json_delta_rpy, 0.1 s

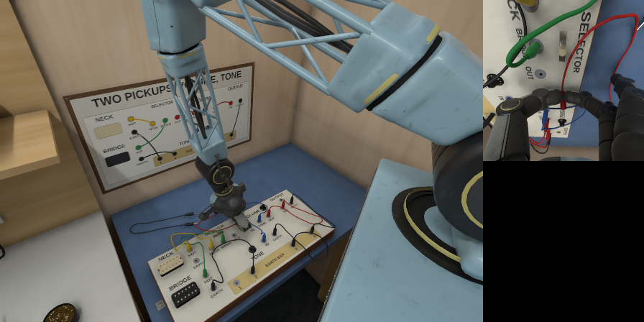R 505 -144 47, -9 -25 -96, 93 -36 0, 0, tips 0 -14 158, 30 94 176, 0 10 160, -30 95 176. Base. Camera 182 341 724, 44 -68 -59, -84 -55 2

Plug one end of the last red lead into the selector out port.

{"arm": {"position": {"x": 0.7, "y": 1.5, "z": 1.2}, "rotation": {"roll": 1.5, "pitch": -0.8, "yaw": 0.0}, "thumb": {"thumb_x": 0.0, "thumb_y": -4.0, "thumb_z": 3.5}, "middle": {"middle_x": 0.0, "middle_y": 7.0, "middle_z": 6.9}}}
